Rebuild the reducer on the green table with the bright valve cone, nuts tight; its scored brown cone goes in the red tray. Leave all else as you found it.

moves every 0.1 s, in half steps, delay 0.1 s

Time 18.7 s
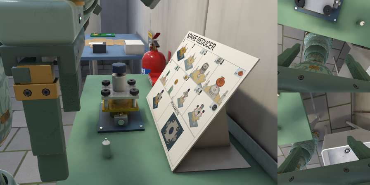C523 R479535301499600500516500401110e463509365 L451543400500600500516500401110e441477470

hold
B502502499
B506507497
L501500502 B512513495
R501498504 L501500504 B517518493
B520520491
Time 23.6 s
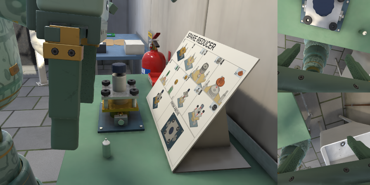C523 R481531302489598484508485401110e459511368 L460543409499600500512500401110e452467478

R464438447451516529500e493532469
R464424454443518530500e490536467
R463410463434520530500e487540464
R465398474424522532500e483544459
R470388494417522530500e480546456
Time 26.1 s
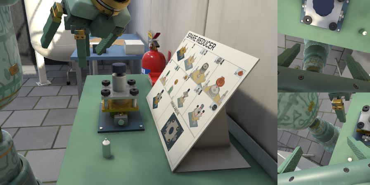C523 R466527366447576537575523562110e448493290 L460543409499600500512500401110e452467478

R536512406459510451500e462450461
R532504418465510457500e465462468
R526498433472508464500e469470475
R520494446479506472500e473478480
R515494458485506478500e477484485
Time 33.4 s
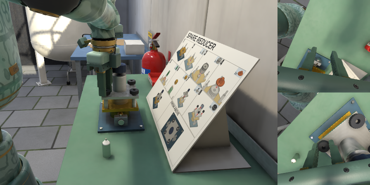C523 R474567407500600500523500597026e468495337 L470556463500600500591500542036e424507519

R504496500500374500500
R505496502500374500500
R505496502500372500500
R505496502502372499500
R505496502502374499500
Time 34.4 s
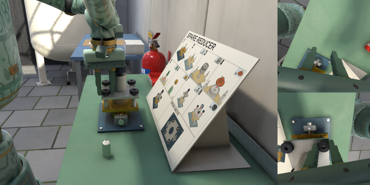C523 R474567406500600500405500468026e470480342 L470556463500600500591500542036e424507519

R503496503501374502500
R503496503500374500500
R503496503500372500500
R503496503500380500510
R503496503500424500509
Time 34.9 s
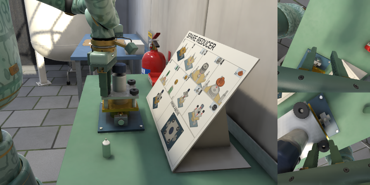C523 R474567406500600500499500400026e470475344 L470556463500600500591500542036e424507519

R503498501500470500500
hold
R497498499500508500500
R497498499500550500500
R497500499500596500500
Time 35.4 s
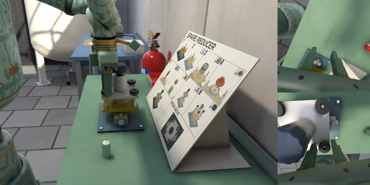C523 R475567407500600500531500405035e470474345 L470556463500600500591500542036e424507519

R499500498500620500500
R500500500499624498500
R500500500499626498500
R498500501500626500500
R499498498502626499500
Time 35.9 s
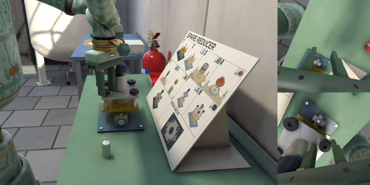C523 R475567407500600500437500422035e470477343 L470556463500600500591500542036e424507519

R499500498500624500500
R497500499500624500500
R498500501499624498500
R498498501499626498500
R499500498500626500500
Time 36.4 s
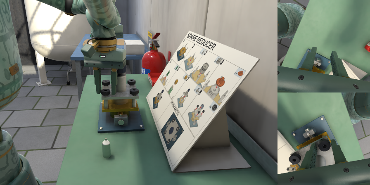C523 R475567407500600500401500511035e470483340 L470556463500600500591500542036e424507519

R499500498500626500500
R498500501499624498500
R498500501499624498500
R500500500499624498500
R499500498500626500500
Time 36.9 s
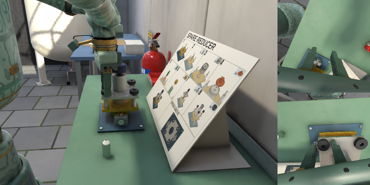C523 R475567407500600500478500598035e469490338 L470556463500600500591500542036e424507519

R497500499500626500500
R498500501499624498500
R500500500499624498500
R500500500499624498500
R497500499500624500500
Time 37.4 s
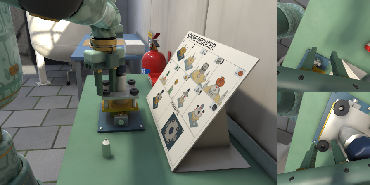C523 R475567407500600500579500562035e468498336 L470556463500600500591500542036e424507519

R497500499500624500500
R497500499500618500500
R498500501500576500500
hold
R500498500499504498500
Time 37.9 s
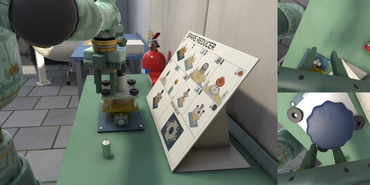C523 R475567407500600501595501468035e465507335 L470556463500600500591500542036e424507519

hold
hold
R498500501500498500465
hold
R502500499500500500500
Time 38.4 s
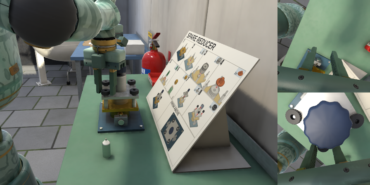C523 R475567407500600500594500466035e465507335 L470556463500600500591500542036e424507519

hold
R502500499500492500500
R502500499500450500500
R502500499500404500500
R502498499501380502500
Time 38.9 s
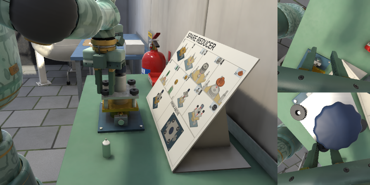C523 R475567407500600500599500489026e466505335 L470556463500600500591500542036e424507519

R502498499501376502500
R502498499500374500500
R503498501500374500500 L500498500
R503498501500374500500
R504498500500374500500
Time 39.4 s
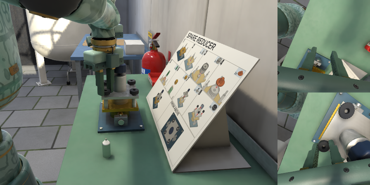C523 R474567407500600500554500584026e468497336 L470556463500600500591500542036e424507519

R504498500500372500500
R504498500500372500500
R504498500500374500500
R505498502500374500500
R505498502502374499500
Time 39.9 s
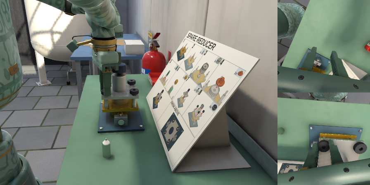C523 R474567407499600500448500585026e470488338 L470556463500600500591500542036e424507519

R505498502502372499500
R505496502502372499500
R505496502502374499500
R505496502502374499500
R505496502502374499500
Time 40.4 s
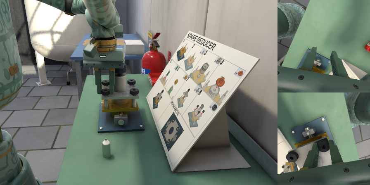C523 R474567406500600499400500490025e470481341 L470556463500600500591500542036e424507519

R503496503502372499500
R503496503500372500500
R503496503500374500500
R503496503500374500500
R503496503500374500500
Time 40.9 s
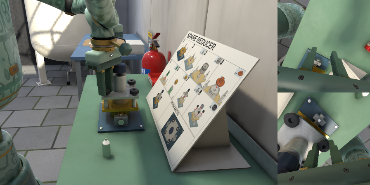C523 R474567406500600500456500410025e470476344 L470556463500600500591500542036e424507519

R505496502500380500510
R505496502500422500500
hold
hold
R497498499500508500500
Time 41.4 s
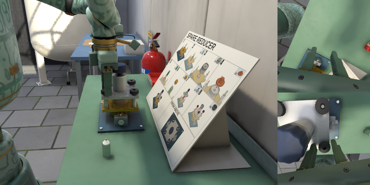C523 R475567407500600500533500406035e470473345 L470556464500600500591500542036e424507519

R498498501500550500500
R498500501500596500500
R499500498500620500500
R499500498500624500500
R500500500499624498500
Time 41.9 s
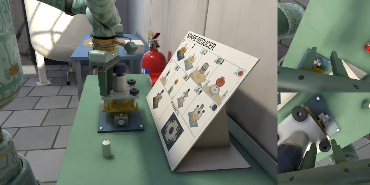C523 R475566407500600500467500406035e470475344 L470556463500600500591500542036e424507519

R498500501499624498500
R498500501502626499500
R499500498502626499500
R499500498500626500500
R497498499500624500500
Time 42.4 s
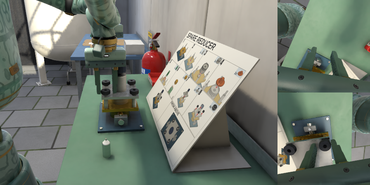C523 R475567407500600500401500489035e470480341 L470556463500600500591500542036e424507519

R497500499499624498500
R500500500499624498500
R498500501500626500500
R498500501500626500500
R497500499499626498500e496536489
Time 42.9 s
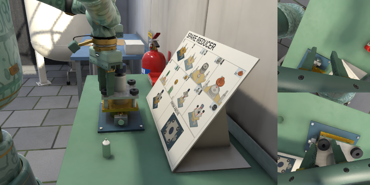C523 R475567407500600500438500578035e470486339 L470556463500600500591500542036e424507519

R499500498499624498500
R499500498500624500500
R500500500500624500500
R498500501499626498500
R498500501499626498500
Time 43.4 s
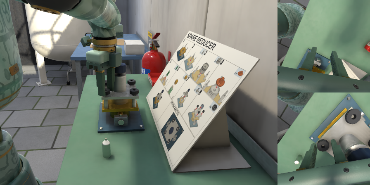C523 R475567407500600500554500584035e469495336 L470556463500600500591500542036e424507519

R497500499500624500500
R499500498500624500500
R499500498500624500500
R498500501499616498500
R498500501500576500500
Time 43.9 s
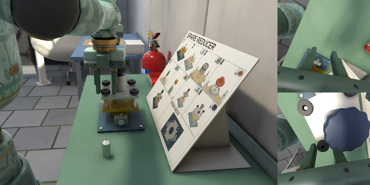C523 R475567407500600501599500489035e466504335 L470556463500600500591500542036e424507519

R498500501500530500500
hold
hold
R498498501500498500465
hold
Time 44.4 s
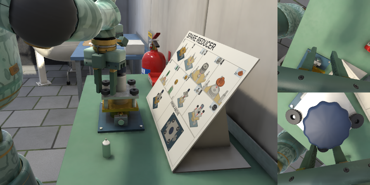C523 R475567407500600500594500466035e465507335 L470556463500600500591500542036e424507519

hold
hold
R502498499500492500500
R502498499500450500500
R502498499500406500500
R502498499500380500500
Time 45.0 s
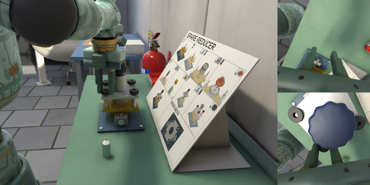C523 R475567407500600500596500472025e466505335 L470556463500600500591500542036e424507519

R502498499500374500500
R502498499500374500500
R502498499500374500500
R504498500500374500500
R504496500500374500500
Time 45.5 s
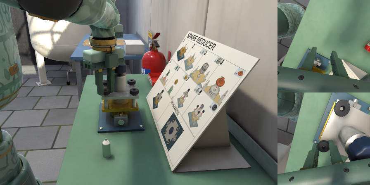C523 R474567407500600500563500577025e468496336 L470556463500600500591500542036e424507519

R504496500500374500500
R504496500500372500500
R504496500500372500500
R505496502500374500500
R505496502502374499500
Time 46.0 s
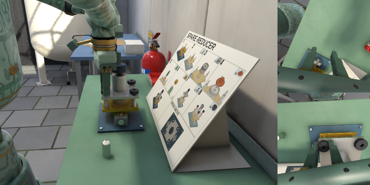C523 R474567407499600500457500590025e470488338 L470556463500600500591500542036e424507519

R505496502502374499500
R505496502502374499500
R505496502502374499500
R505496502502372499500
R503496503502372499500
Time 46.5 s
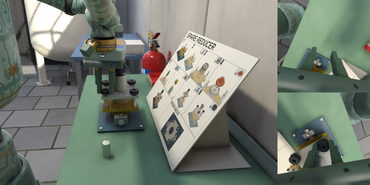C523 R474567406500600499400500501025e470481341 L470556463500600500591500542036e424507519

R503496503502374499500
R503496503500374500500
R503496503500374500500
R503496503500374500500
R503494503500372500500
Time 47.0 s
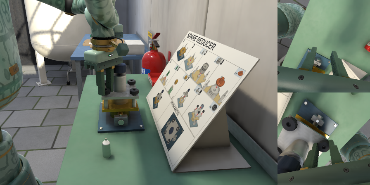C523 R474567406500600500446500416025e470476343 L470556463500600500591500542036e424507519

R503494503500380500510
R503494503500424500500
R500498500498470501500
R500500500
R500500500500508500500
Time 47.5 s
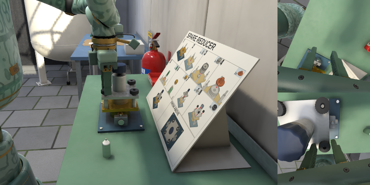C523 R475566407500600500532500405035e470473345 L470556464500600500591500542036e424507519

R500500500500550500500
R499500498500596500500
R499498498500620500500
R497500499502624499500
R497500499499626498500
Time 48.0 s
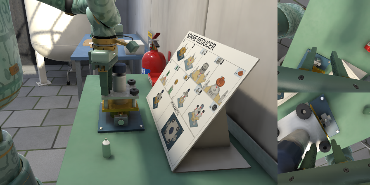C523 R475566407500600500478500403035e470475344 L470556463500600500591500542036e424507519

R497500499499626498500
R500498500500626500500
R500500500502624499500
R498500501502624499500
R497500499499624498500
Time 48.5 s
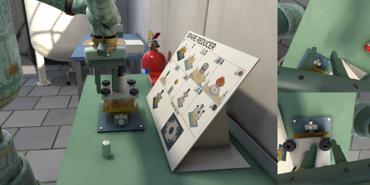C523 R475566407500600500405500468035e470479342 L470556463500600500591500542036e424507519

R499500498499626498500
R500500500500626500500
R498500501500626500500
R497500499500624500500
R497500499499624498500
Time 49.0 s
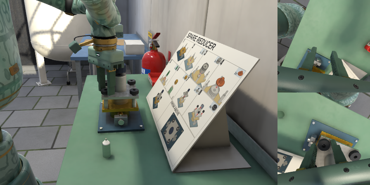C523 R475566407500600500438500579035e470486339 L470556463500600500591500542036e424507519

R499500498499624498500
R500498500499626498500
R498500501500626500500
R498500501500624500500
R499500498500624500500
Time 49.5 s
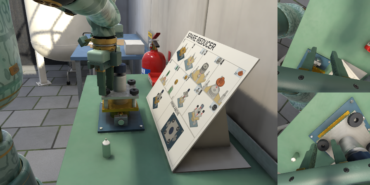C523 R475566407500600500544500590035e469493337 L470556463500600500591500542036e424507519

R499500498499624498500
R497500499499624498500
R498500501500626500500
R498500501500618500500
R498500501500576500500
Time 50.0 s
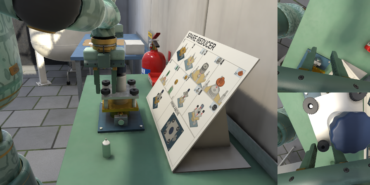C523 R475566407500600500599500511035e467502335 L470556463500600500591500542036e424507519

hold
hold
hold
R499500498500500500465
hold
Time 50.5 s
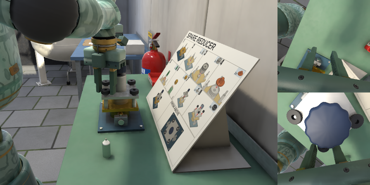C523 R475566407500600500594500466035e466505335 L470556463500600500591500542036e424507519

hold
hold
R502500499500472500500
R502498499500424500500
R502498499500388500500
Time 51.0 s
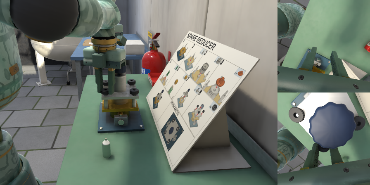C523 R475566407500600500598500479025e466505335 L470556463500600500591500542036e424507519

R502498499500376500500
R502498499500374500500
R504498499500374500500
R504498499500374500500
R504498499500374500500
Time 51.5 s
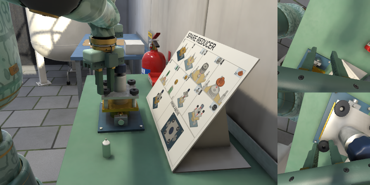C523 R474566407500600500571500570025e468496336 L470556463500600500591500542036e424507519

R504498500500374500500
R504498500500372500500
R504498500500372500500
R505498502500374500500
R505498502500374500500
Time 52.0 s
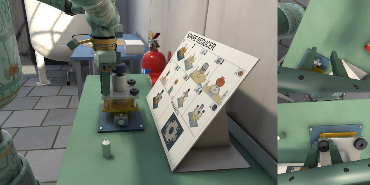C523 R474566407499600500468500595025e470488338 L470556463500600500591500542036e424507519

R505496502502372499500
R505496502502372499500
R505496502502372499500
R506496504502374499500
R504496505502374499500
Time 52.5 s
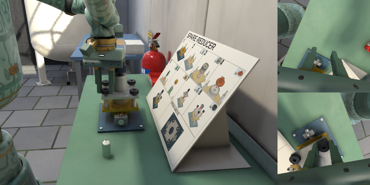C523 R474566406500600499401500512025e470481341 L470556463500600500591500542036e424507519

R504496505501372502500
R504496505501372502500
R504496505501374502500
R503496503500374500500
R503496503500372500500
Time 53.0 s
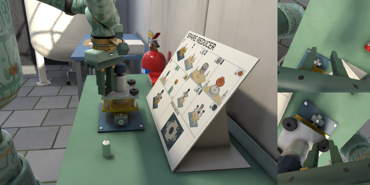C523 R474566406500600500455500411025e470476343 L470556463500600500591500542036e424507519

R503496503500372500500
R503496503500400500510
R503496503500448500500
R503496501500484500500
hold
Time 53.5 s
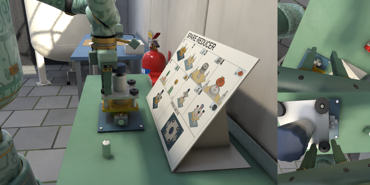C523 R475566407500600500533500405035e470472346 L470556464500600500591500542036e424507519

R497500499500526500500
R498500501500574500500
R500500500502612499500
R499500498502624499500
R497500499500624500500
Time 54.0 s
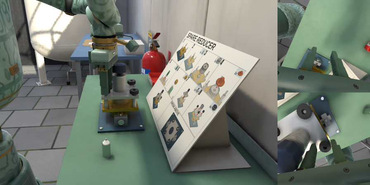C523 R475566407500600500477500403035e470474345 L470556464500600500591500542036e424507519

R497498499500624500500
R500498500499626498500
R498500501500626500500
R500500500500626500500
R499500498500624500500
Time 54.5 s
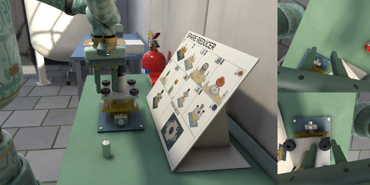C523 R475566407500600500402500478035e470478342 L470556463500600500591500542036e424507519

R497500499499624498500
R497500499499626498500
R500500500499626498500
R500500500500624500500
R498500501500624500500
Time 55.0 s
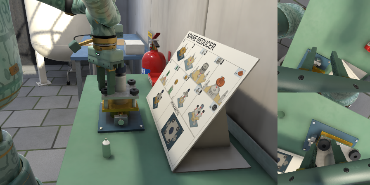C523 R475566407500600500438500579035e470484339 L470556463500600500591500542036e424507519

R497500499499626498500
R497500499499626498500
R500498500499624498500
R500500500500624500500
R498500501500624500500
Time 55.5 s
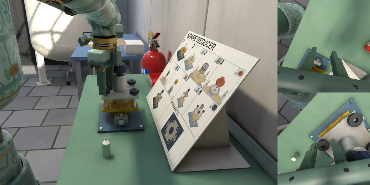C523 R475566407500600500544500590035e469491337 L470556463500600500591500542036e424507519

R497500499499624498500
R497500499499624498500
R499500498500626500500
R500500500500626500500
R500500500499598498500
